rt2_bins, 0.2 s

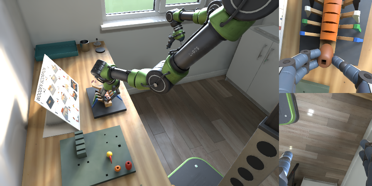R 647 -266 207, 0 0 -100, 100 0 0, 126, tips 0 -75 146, 12 74 147, -12 74 147. L 610 324 109, 21 10 -97, -26 -95 -16, 21, tips 0 20 144, 12 -18 147, -12 -19 146. Base. Camera -108 712 851, 57 -49 -66, -63 -77 3

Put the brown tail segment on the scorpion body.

0 128 128 128 128 128 128 0 128 128 128 128 128 128 128 128 128 128 129 124 128 128 128 243 128 128 128 128 128 128 128 128 128 128 128 128
